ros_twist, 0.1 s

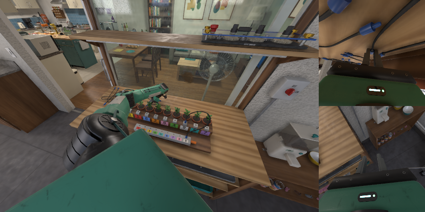R 544 -298 174, 66 14 -74, 20 -98 -1, 31. L 489 692 17, -56 31 -77, -49 -87 1, 12. Base. Head 51 43. Camera 107 65 682, 46 57 -69, 78 -63 0

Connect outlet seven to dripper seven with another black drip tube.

right_twist: {linear: {x: 0.000, y: 0.000, z: 0.000}, angular: {x: 0.00, y: 0.00, z: 0.00}}
right_gripper: {position: 0.031}
left_twist: {linear: {x: 0.000, y: 0.000, z: 0.000}, angular: {x: 0.00, y: 0.00, z: 0.00}}
left_gripper: {position: 0.000}
cmd_vel: {linear: {x: 0.000, y: 0.000}, angular: {z: 0.00}}
head: {pan: 0.00, tilt: 0.00}
